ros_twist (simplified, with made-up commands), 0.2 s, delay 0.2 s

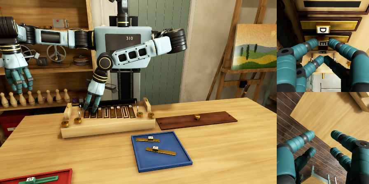R 460 -383 192, 0 0 -100, 62 78 0, 27, tips 19 -22 131, 19 22 131, -19 22 131, -19 -22 131. L 415 -144 77, 6 -37 -93, 99 15 0, 15, tips 18 16 130, 19 -15 130, -19 -3 131, -19 7 131. Base. Camera 1083 46 442, -92 4 -40, 4 100 1

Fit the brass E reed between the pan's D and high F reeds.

right_twist: {linear: {x: -0.002, y: 0.001, z: 0.001}, angular: {x: 0.00, y: 0.00, z: 0.00}}
right_gripper: {position: 0.027}
right_thumb: {thumb_x: 0.000, thumb_y: 0.000, thumb_z: 0.000}
right_index: {index_x: 0.000, index_y: 0.000, index_z: 0.000}
right_middle: {middle_x: 0.000, middle_y: 0.000, middle_z: 0.000}
right_ring: {ring_x: 0.000, ring_y: 0.000, ring_z: 0.000}
left_twist: {linear: {x: -0.001, y: -0.004, z: -0.019}, angular: {x: 0.00, y: 0.00, z: 0.00}}
left_gripper: {position: 0.000}
left_thumb: {thumb_x: 0.000, thumb_y: 0.000, thumb_z: 0.000}
left_index: {index_x: 0.000, index_y: 0.001, index_z: -0.006}
left_middle: {middle_x: 0.000, middle_y: 0.000, middle_z: 0.000}
left_ring: {ring_x: 0.000, ring_y: -0.002, ring_z: -0.006}
cmd_vel: {linear: {x: 0.000, y: 0.000}, angular: {z: 0.00}}
